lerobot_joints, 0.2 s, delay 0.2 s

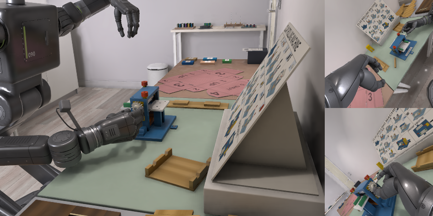R joints 19 40 -17 90 141 -39 -16, 525 -186 97, 5 100 -1, 98 -4 20, 14, tips 15 26 124, 15 67 126, 7 44 73, -10 40 66, -21 39 59. L joints 134 60 -95 133 92 -73 52, 382 154 273, 0 0 -100, -91 42 0, 29, tips 15 -25 124, 23 -69 126, 6 -69 125, -10 -40 66, -21 -39 59. Torso joints 205. Base. Camera 845 -948 402, -27 90 -34, 96 27 -5
{"right_j1.pos": 19.3, "right_j2.pos": 40.2, "right_j3.pos": -16.6, "right_j4.pos": 90.2, "right_j5.pos": 140.8, "right_j6.pos": -38.5, "right_j7.pos": -16.0, "right_grip.pos": 15, "right_thumb_x.pos": 14.6, "right_thumb_y.pos": 26.2, "right_thumb_z.pos": 124.3, "right_index_x.pos": 15.3, "right_index_y.pos": 67.5, "right_index_z.pos": 125.6, "right_middle_x.pos": 6.6, "right_middle_y.pos": 43.7, "right_middle_z.pos": 73.3, "right_ring_x.pos": -10.0, "right_ring_y.pos": 40.3, "right_ring_z.pos": 65.9, "right_little_x.pos": -21.3, "right_little_y.pos": 38.6, "right_little_z.pos": 59.4, "left_j1.pos": 133.7, "left_j2.pos": 59.6, "left_j3.pos": -95.1, "left_j4.pos": 133.3, "left_j5.pos": 92.5, "left_j6.pos": -72.8, "left_j7.pos": 52.2, "left_grip.pos": 30, "left_thumb_x.pos": 15.2, "left_thumb_y.pos": -24.8, "left_thumb_z.pos": 124.2, "left_index_x.pos": 23.3, "left_index_y.pos": -68.7, "left_index_z.pos": 125.7, "left_middle_x.pos": 6.2, "left_middle_y.pos": -69.0, "left_middle_z.pos": 125.0, "left_ring_x.pos": -9.9, "left_ring_y.pos": -40.1, "left_ring_z.pos": 66.0, "left_little_x.pos": -21.4, "left_little_y.pos": -39.2, "left_little_z.pos": 59.4, "t1.pos": 204.8, "forward.pos": 0.0, "left.pos": 0.0, "turn_left.pos": 0.0}

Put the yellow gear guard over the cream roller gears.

{"right_j1.pos": 24.7, "right_j2.pos": 50.2, "right_j3.pos": -20.3, "right_j4.pos": 94.3, "right_j5.pos": 135.1, "right_j6.pos": -37.8, "right_j7.pos": -9.6, "right_grip.pos": 15, "right_thumb_x.pos": 14.8, "right_thumb_y.pos": 25.7, "right_thumb_z.pos": 124.3, "right_index_x.pos": 15.6, "right_index_y.pos": 67.7, "right_index_z.pos": 124.9, "right_middle_x.pos": 6.6, "right_middle_y.pos": 43.8, "right_middle_z.pos": 73.0, "right_ring_x.pos": -10.1, "right_ring_y.pos": 40.3, "right_ring_z.pos": 65.5, "right_little_x.pos": -20.4, "right_little_y.pos": 38.8, "right_little_z.pos": 58.5, "left_j1.pos": 133.7, "left_j2.pos": 59.6, "left_j3.pos": -95.1, "left_j4.pos": 133.3, "left_j5.pos": 92.5, "left_j6.pos": -72.8, "left_j7.pos": 52.2, "left_grip.pos": 30, "left_thumb_x.pos": 15.0, "left_thumb_y.pos": -24.9, "left_thumb_z.pos": 124.2, "left_index_x.pos": 23.2, "left_index_y.pos": -68.6, "left_index_z.pos": 125.8, "left_middle_x.pos": 6.1, "left_middle_y.pos": -69.1, "left_middle_z.pos": 125.7, "left_ring_x.pos": -9.9, "left_ring_y.pos": -40.2, "left_ring_z.pos": 65.5, "left_little_x.pos": -20.9, "left_little_y.pos": -39.2, "left_little_z.pos": 58.9, "t1.pos": 204.8, "forward.pos": 0.1, "left.pos": 0.1, "turn_left.pos": 0.0}
